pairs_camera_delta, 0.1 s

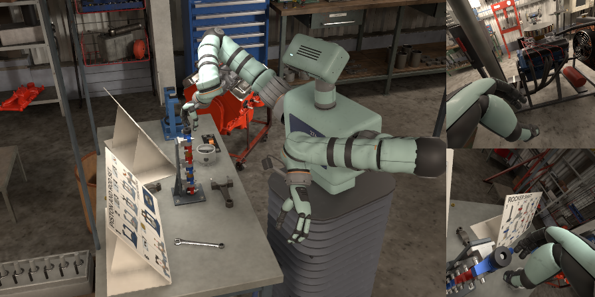R -115 -81 1606, 1 85 53, -66 -39 64, 31, tips 13 18 105, 20 62 105, 5 61 105. L 148 199 1066, -41 87 28, -48 -46 74, 38, tips 13 -14 105, 20 -65 105, 5 -64 106. Base. Camera 1074, -2 -85 -53

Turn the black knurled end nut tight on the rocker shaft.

R: position x=-27 y=+12 z=-17 rotation rx=+0.3 ry=-1.3 rz=-1.1 grip=-1 thumb thumb_x=+0 thumb_y=+0 thumb_z=+0 index index_x=+0 index_y=-1 index_z=+0 middle middle_x=+0 middle_y=-1 middle_z=+0 | L: position x=-2 y=+2 z=-1 rotation rx=+0.1 ry=+0.1 rz=-0.1 grip=+1 index index_x=+0 index_y=+1 index_z=+0 | base forward=+0 left=+0 turn_left=+0.0
